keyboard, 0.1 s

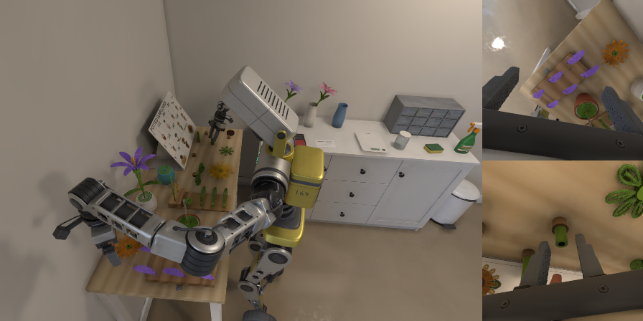R -137 984 1310, -32 91 -26, 64 0 -77, 34. L -331 681 402, 0 100 0, -45 0 89, 110. Base. Camera 1031, 3 66 75, 100 -4 0

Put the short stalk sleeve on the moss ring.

R> f3
